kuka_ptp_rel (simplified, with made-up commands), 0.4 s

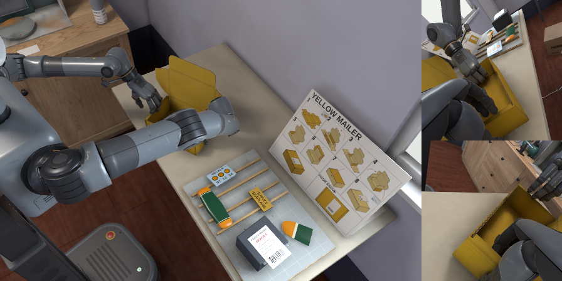R joints 86 33 -136 58 -3 50 59, 576 -104 877, 6 -12 -99, -35 93 -13, 3, tips 16 22 125, 23 42 114, 6 42 112, -12 39 103. L joints 25 53 -39 115 71 -58 -26, 504 117 944, 2 -2 -100, -31 95 -2, 41, tips 16 -20 123, 26 -73 125, 6 -82 128, -15 -73 121. Torso joints 756. Base. Camera 21 -731 2019, 41 42 -81, 71 -70 0

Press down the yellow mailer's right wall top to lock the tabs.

R: PTP_REL {A1 -0.02, A2 -0.07, A3 -0.01, A4 0.01, A5 -0.01, A6 -0.10, A7 0.04}
R: GRIP(0.5)
L: PTP_REL {A1 -4.53, A2 -1.75, A3 0.05, A4 7.37, A5 -17.26, A6 1.94, A7 22.22}
L: GRIP(37.1)
L: SET_middle({middle_x 0.0, middle_y 13.9, middle_z -4.3})
